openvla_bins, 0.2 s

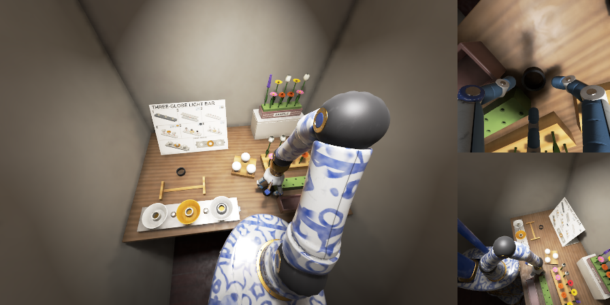R 202 169 771, 1 61 79, -51 -68 53, 62, tips 0 -39 147, 34 19 147, -33 19 147. Base. Camera 777, 0 -61 -79

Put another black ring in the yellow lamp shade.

128 134 135 128 128 128 111 128 128 128 128 128 128 128 128 128 128 128 128
